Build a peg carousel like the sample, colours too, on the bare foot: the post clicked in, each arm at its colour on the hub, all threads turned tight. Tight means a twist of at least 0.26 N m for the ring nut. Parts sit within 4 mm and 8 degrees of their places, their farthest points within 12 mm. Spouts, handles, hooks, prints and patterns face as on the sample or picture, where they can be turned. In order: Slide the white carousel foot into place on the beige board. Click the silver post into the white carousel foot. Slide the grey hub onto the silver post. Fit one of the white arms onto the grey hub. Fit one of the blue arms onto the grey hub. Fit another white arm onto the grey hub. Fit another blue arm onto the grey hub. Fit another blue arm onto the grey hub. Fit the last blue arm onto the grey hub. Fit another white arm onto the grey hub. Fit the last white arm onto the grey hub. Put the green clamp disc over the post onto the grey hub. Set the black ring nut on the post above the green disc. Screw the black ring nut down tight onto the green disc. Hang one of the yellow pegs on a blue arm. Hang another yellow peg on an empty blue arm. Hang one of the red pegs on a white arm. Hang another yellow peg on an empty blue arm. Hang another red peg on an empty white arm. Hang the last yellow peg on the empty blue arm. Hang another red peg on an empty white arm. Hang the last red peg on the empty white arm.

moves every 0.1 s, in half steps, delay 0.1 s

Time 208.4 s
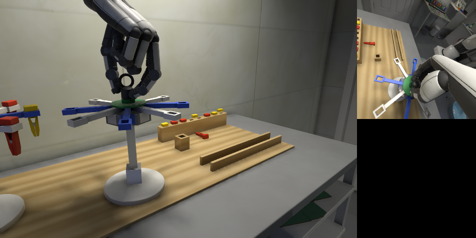C517 R468515374480598503597520487022t521545676i534587678m508588678r486560581l469559574e537449318

R502498499500468500500t500499500i500501500m500501500
R501500498500446500500t500498500i500502500m500502500l500500499
R500500500500422500500t500497500i500503500m500503500
R502496501500406500500t500494500i500507499m500508500r500499502l500499502
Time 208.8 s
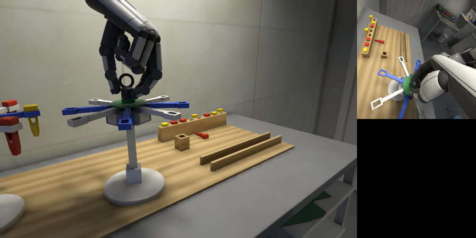C517 R468515374480598496596521517024t521544677i534589679m508589678r486561580l468560572e541444314

R502496501500398500500i499508499m501509500l501498505
R501496502501398502500i500505500m501505500r500497508l502497507
R499496502501396502500t501498500i500501500m501500500r500498505l501499504
R500494500501400502500l501497505
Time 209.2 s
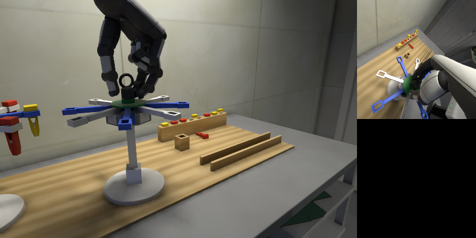C517 R468516374489598482557521580038t521538676i534597678m509597678r486558585l469557578e553433307

R500494500501400502500i500499500m500499500r500500503l501498504
R499494502501402504500
R499494502501408504500r500500503l501500502
R500494500501416504500r499500503l500501502
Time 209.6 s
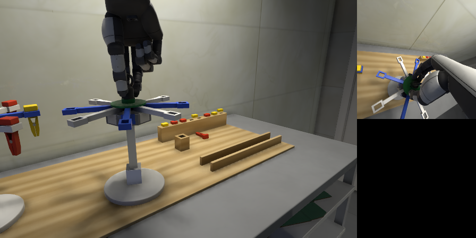C517 R468515374504598479486521597037t521537676i534596678m509596678r486558589l470555583e563428303

R501496498501424504500
R500496500499428504500r500500503
R501496498499432504500r500499502
R501498498499434504500r500499502
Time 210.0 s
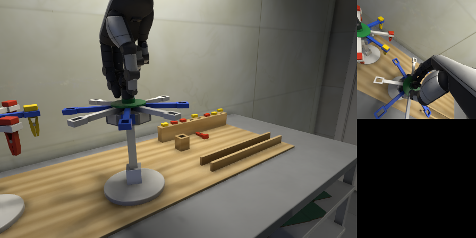C517 R468515374515598485435521573037t521537676i534596678m509596678r486558593l469556584e566427304

R501498496499434504500
R501498496498434501500
R503496497498432501500
R504498495497430503500
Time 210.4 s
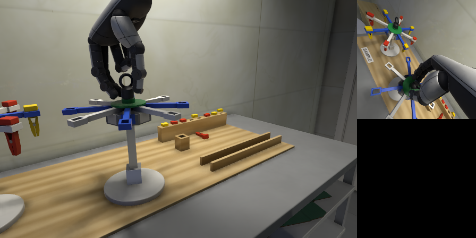C517 R468515374520598494407521531037t521537676i534596678m509596678r486557594l469556584e565428308

R504498495497430503500
R504498495498428501500
R503498497496426499500
R504498495496422499500
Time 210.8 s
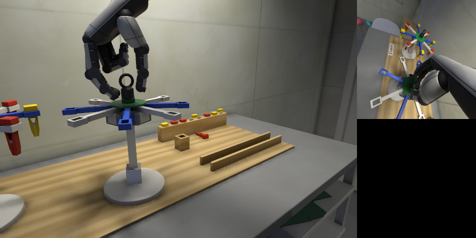C517 R468515374520598506404521479037t521537676i534596678m509596678r486557594l469556584e561432315

R504498495496416499500
R506498495496414499500
R505500497496416499500
R507500498497418497500t500502500i500497500m500497500
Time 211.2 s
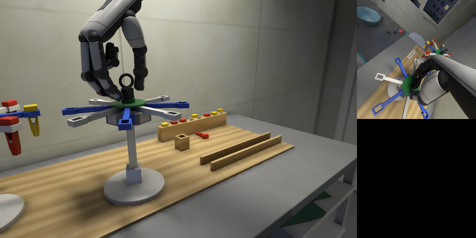C517 R468515374511598518442521422037t521537677i534596678m509596678r486557594l469556584e552440322

R507498498497426497500t500505500i500495500m500495500
R505498497497446497500i500495500m500495500
R503498497497494497500t500504500i500495500m500495500
R501498498497540497500t500504500i500496500m500496500
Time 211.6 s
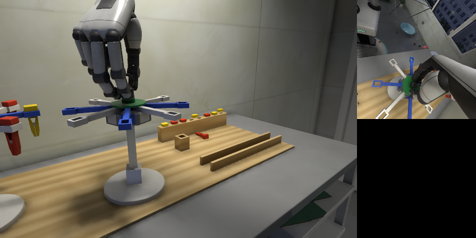C517 R468515374504598521476521405028t522542676i534591678m509591678r486557594l469556584e547446326

R501496498499570498500t499500500i500499500m500499500
R501496498501584498500t500504499i499498499m500498499r500500499l501500499
R501496498500588500500t501509497i499496498m499495498r500500496l501500496
R500496500499588502500t502514496i499493498m499493497
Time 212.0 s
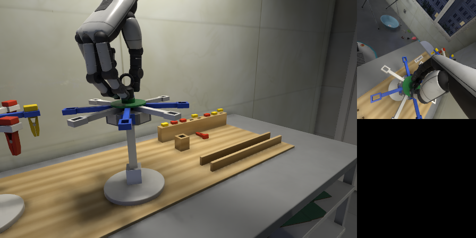C517 R468515374516598515432522430023t521544676i533588678m509589678r486557593l470556584e554438321

R499496502501588502500r500500496l501501496
R500494500501582502500m500495498r500500496l501501496
R500494500503580503500r500501496
R502494501503576503500r500501496l500501497
